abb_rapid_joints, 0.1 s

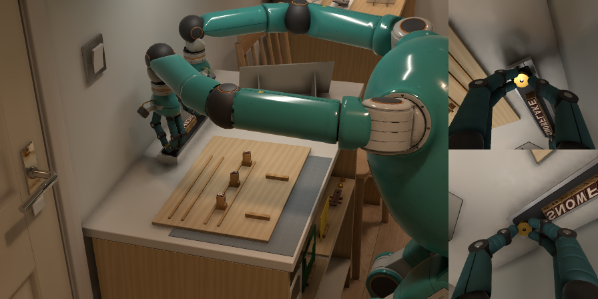R joints 115 45 -74 61 92 -92 -18, 649 -145 47, -1 -2 -100, 52 86 -2, 15, tips 0 -17 145, 12 16 146, -12 15 146. L joints 117 33 -73 51 -90 92 17, 651 62 46, 0 0 -100, 89 -46 0, 15, tips 0 16 144, 12 -15 145, -12 -18 146. Torso joints 359. Base. Camera -64 1550 943, 31 -82 -49, -94 -33 -4
T_ROB_R: MoveAbsJ [114.9,44.9,-74.3,60.6,91.8,-92.3,-17.8], vmax, fine, tool0;
T_ROB_R: g_MoveTo 15.3;
T_ROB_R: Set_thumb [0.0,-16.8,144.7];
T_ROB_R: Set_index [11.5,16.0,146.5];
T_ROB_R: Set_middle [-11.5,15.2,146.0];
T_ROB_L: MoveAbsJ [117.2,33.0,-73.1,51.1,-89.7,92.5,16.5], vmax, fine, tool0;
T_ROB_L: g_MoveTo 15.4;
T_ROB_L: Set_thumb [0.0,15.9,144.0];
T_ROB_L: Set_index [11.5,-15.5,145.3];
T_ROB_L: Set_middle [-11.5,-17.8,146.3];
Set_torso [359.3];
Set_base [0.0,0.0,0.0];

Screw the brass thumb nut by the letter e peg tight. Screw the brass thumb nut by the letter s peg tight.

T_ROB_R: MoveAbsJ [114.4,45.0,-73.2,61.1,91.0,-92.7,10.0], vmax, fine, tool0;
T_ROB_R: g_MoveTo 14.3;
T_ROB_R: Set_thumb [0.0,-17.8,144.7];
T_ROB_R: Set_index [11.5,17.0,146.5];
T_ROB_R: Set_middle [-11.5,16.2,146.0];
T_ROB_L: MoveAbsJ [117.2,33.2,-73.0,52.2,-89.9,92.2,-10.1], vmax, fine, tool0;
T_ROB_L: g_MoveTo 14.8;
T_ROB_L: Set_thumb [0.0,16.9,144.0];
T_ROB_L: Set_index [11.5,-16.5,145.3];
T_ROB_L: Set_middle [-11.5,-18.8,146.3];
